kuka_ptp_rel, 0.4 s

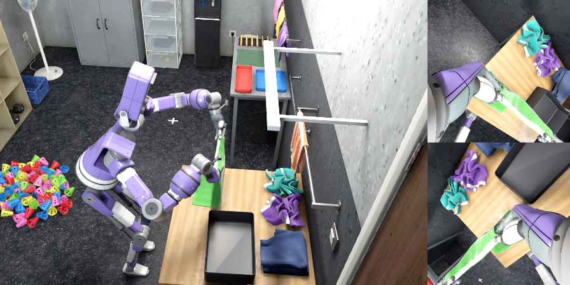R joints 86 44 -42 107 82 -88 131, 528 -86 1049, 6 91 -41, 33 -41 -85, 0, tips 15 42 125, 22 53 126, 3 49 124, -12 47 121. L joints 84 53 -39 103 89 -87 118, 531 158 1048, 3 -91 -42, -35 -40 85, 0, tips 16 -39 125, 22 -51 126, 6 -49 126, -12 -47 122. Torso joints 418. Base. Camera 608 -1422 2391, -5 75 -66, 100 9 2

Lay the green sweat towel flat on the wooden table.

R: PTP_REL {A1 0.70, A2 -4.65, A3 -4.01, A4 -9.70, A5 -6.07, A6 1.60, A7 -6.62}
L: PTP_REL {A1 1.42, A2 -5.82, A3 -4.12, A4 -9.60, A5 -6.58, A6 0.80, A7 -6.17}
